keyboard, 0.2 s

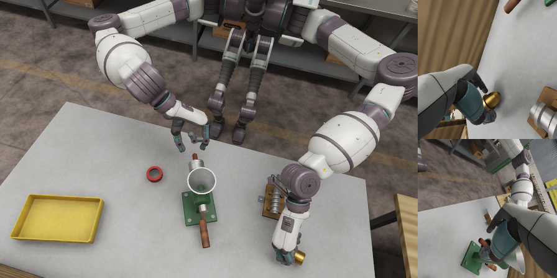R -4 668 398, 6 91 -41, 99 0 15, 27, tips 22 25 153, 22 91 154, 9 54 93. L 321 818 116, 45 84 -30, 56 0 83, 33, tips 21 -21 153, 22 -94 155, 8 -54 93. Base. Camera 1659, 6 84 54, 100 -7 0

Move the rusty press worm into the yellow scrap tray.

L> f9 x6 thumb 0 -2 0 index 0 3 0
